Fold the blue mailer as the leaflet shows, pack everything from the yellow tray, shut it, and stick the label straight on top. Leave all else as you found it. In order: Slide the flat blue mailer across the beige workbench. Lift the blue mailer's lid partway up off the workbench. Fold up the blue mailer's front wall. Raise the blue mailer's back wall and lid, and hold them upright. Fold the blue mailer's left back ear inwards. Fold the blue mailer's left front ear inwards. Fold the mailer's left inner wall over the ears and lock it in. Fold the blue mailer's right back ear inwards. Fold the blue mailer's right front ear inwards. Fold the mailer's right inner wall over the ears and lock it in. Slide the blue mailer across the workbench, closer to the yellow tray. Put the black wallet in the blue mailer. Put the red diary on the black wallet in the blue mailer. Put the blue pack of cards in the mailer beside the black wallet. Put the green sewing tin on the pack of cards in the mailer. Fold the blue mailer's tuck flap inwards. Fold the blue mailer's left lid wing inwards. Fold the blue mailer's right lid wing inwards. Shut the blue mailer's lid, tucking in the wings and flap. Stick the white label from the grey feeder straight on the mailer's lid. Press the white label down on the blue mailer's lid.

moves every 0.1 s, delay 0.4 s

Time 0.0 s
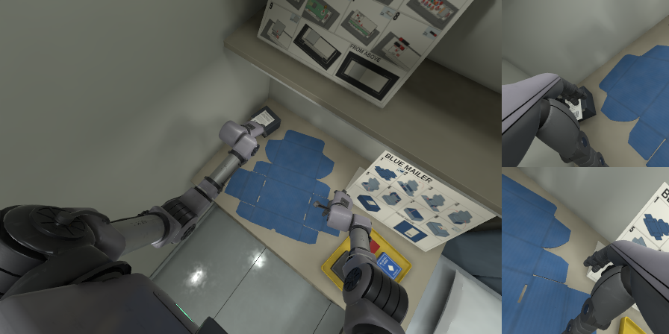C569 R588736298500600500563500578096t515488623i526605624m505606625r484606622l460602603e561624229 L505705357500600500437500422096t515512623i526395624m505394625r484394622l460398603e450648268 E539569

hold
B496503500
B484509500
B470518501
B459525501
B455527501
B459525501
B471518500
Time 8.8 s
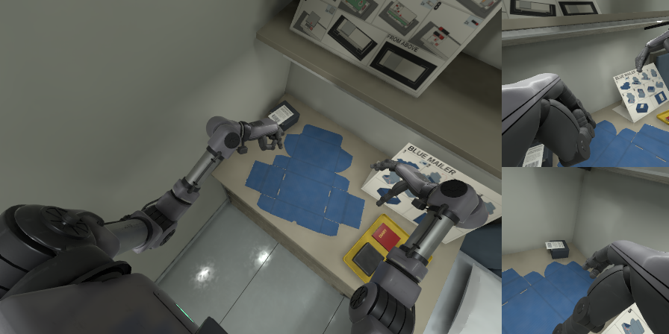C569 R605669302463592510503491600096t533470615i525594627m505590627r485591624l463589609e565629219 L525668334554581479426534441000t523457583i520454624m505456574r489460566l473463560e436650265 E539569

Rt516500491i499484496m500486494r501485495l503486499
Rt516500491i499484496m500487494r501486494l502489499
Rt515499488i499485494m500488494r501486493l501493498
Rt515501489i499487494m500489495r501487492l501495499
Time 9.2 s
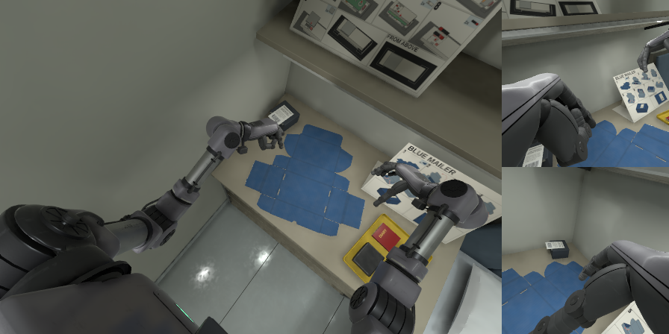C569 R605669302463592510503491600087t555470609i523573628m505571624r487571623l467572612e565629219 L525668334554581479426534442000t521456580i520452625m505456574r489460566l473463560e436650265 E539569

Rt514501487i499491495m500490495r501488492l501497499
R500501500t513503488i499493495m500490495r501490493l501496498 L500502500
R500504500t513503487i500495496l500498499e500504500 L500505500e500505500
R500509500t512505488i500496496l500497498e500510500 L500509500e500510500
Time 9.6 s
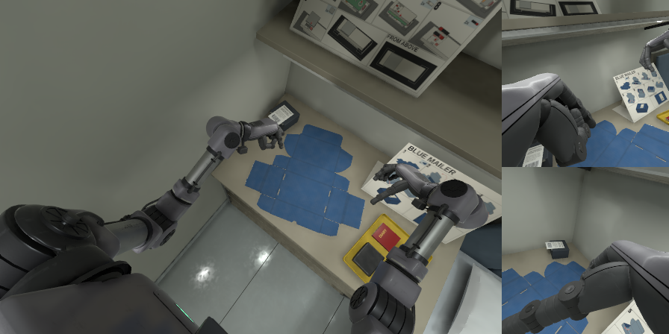C569 R605669302463592510503491600064t576474600i521553623m505554616r489552616l470557611e565629219 L525668334554581479426534441000t521456580i520452625m505456574r489460566l473463560e436650265 E539569

R500514500t512505487i500497496m500498499l501497498e500515500 L500514500e500515500
R500518500t509504489i500497496m500499500e500518500 L500517500e500519500
R500522500l501496498e500521500 L500521500e500521499
R500525500l501497497e500522500 L500525500e500522499
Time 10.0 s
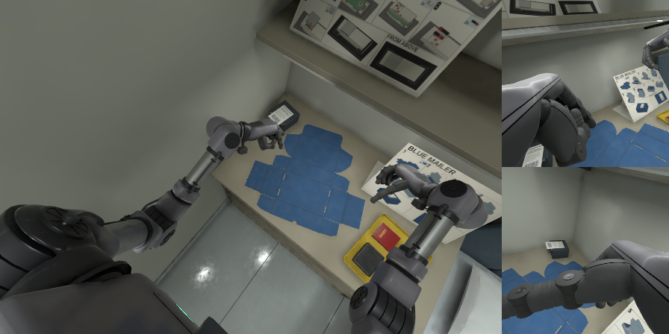C569 R605670302463592510503491600051t593476584i520542616m505542610r490539607l471552609e565629219 L525669335554581479426534442000t521456580i520452625m505456574r489460566l473463560e436650265 E539569

R500527500l501497497e500522500 L500528500e500522499
R500524500l500497497e500522500 L500525500e500522499
R500522500l501497497e500522500 L500522500e500522499
R500521500l501497497e500522500 L500521500e500522500
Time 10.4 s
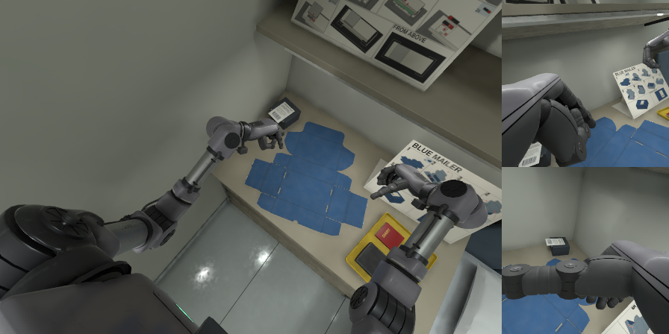C569 R605670302463592509503491600040t606484572i520538612m505540610r490538606l472548607e565629219 L525668334554581479426534441000t521456580i520452625m505456574r489460566l473463560e436650265 E539569

R500522500l501497497e500521500 L500521500e500522500
R500523500l501497497e500522500 L500523500e500522500
R500521500l500497497e500521500 L500521500e500521500
R500520500e500521500 L500520500e500521500
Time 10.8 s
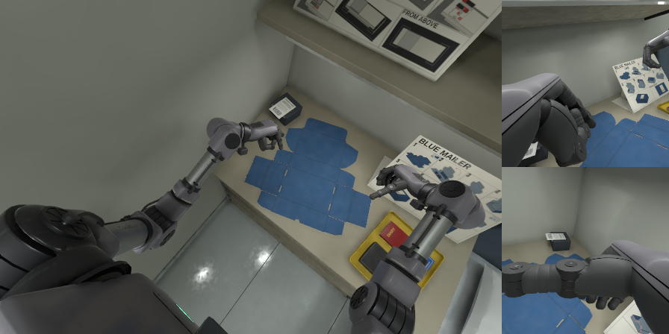C569 R605671302463592509503491600040t607484571i520538611m505540610r490538606l472544603e565629219 L525670334554581479426534441000t521456580i520452625m505456574r489460566l473463560e436650265 E539569

R500521500e500521500 L500521500e500521500
R500522500e500521500 L500522500e500522500
R500521500e500522500 L500521500e500522500
R500521500e500521500 L500521500e500522500
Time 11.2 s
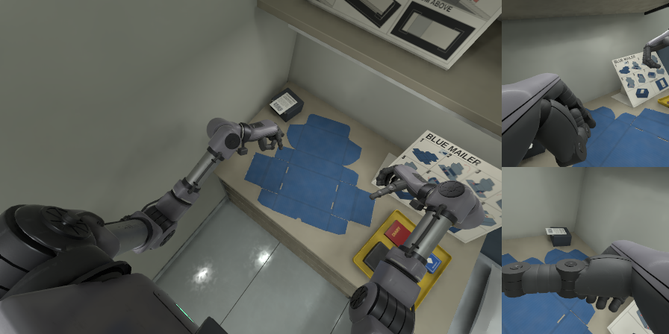C569 R605671302463592509503491600040t607484571i520538611m505540610r490538606l473540599e565629219 L525670334554581479426534441000t521456580i520452625m505456574r489460566l473463560e436650265 E539569

R500521500e500521500 L500521500e500522500
R500521500e500522500 L500521500e500522500
R500521500e500521500 L500521500e500522500
R500521500e500521500 L500521501e500522500
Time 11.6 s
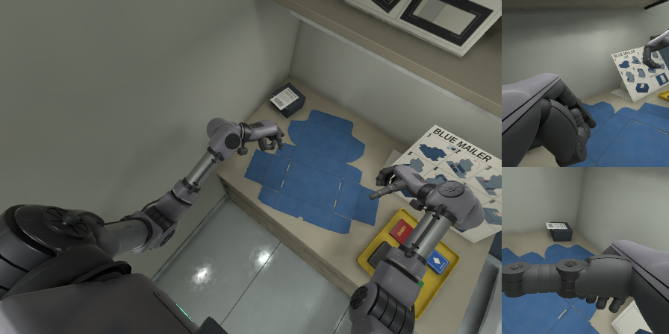C569 R605671302463592509503491600040t607484571i520538611m505540610r490538606l473539598e565629219 L525670334554581479426534441000t521456580i520452625m505456574r489460566l473463560e436650265 E539569

R500522500e500522500 L500522500e500522500
R500522500e500522500 L500522500e500522500
R500522500e500522500 L500522500e500522499
R500521500e500522500 L500522500e500522500
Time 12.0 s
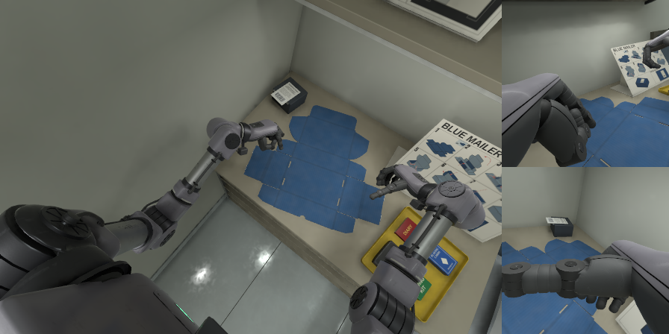C569 R605671302463592509503491600040t607484571i520538611m505540610r490538606l473539598e565629219 L525670334554581479426534442000t521456580i520452625m505456574r489460566l473463560e436650265 E539569

R500521500e500521500 L500521500e500521500
R500522500e500521500 L500522500e500522500
R500521500e500521500 L500521500e500521500
R500521500e500521500 L500521500e500522500
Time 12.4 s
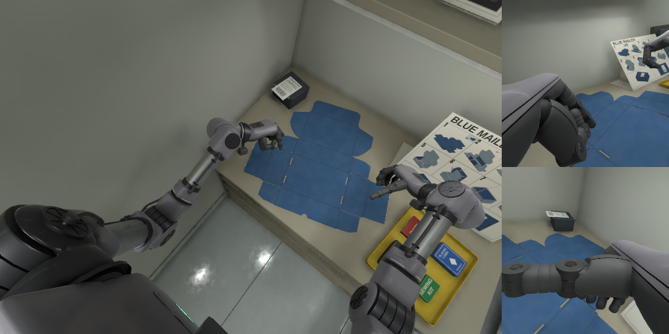C569 R605671302463592509503491600040t607484571i520538611m505540610r490538606l473539598e565629219 L525670334554581479426534441000t521456580i520452625m505456574r489460566l473463560e436650265 E539569

R500521500e500522500 L500521500e500522500
R500519500e500522500 L500519500e500522500
R500515500e500521500 L500515500e500521500
R500511500e500516500 L500511500e500516500
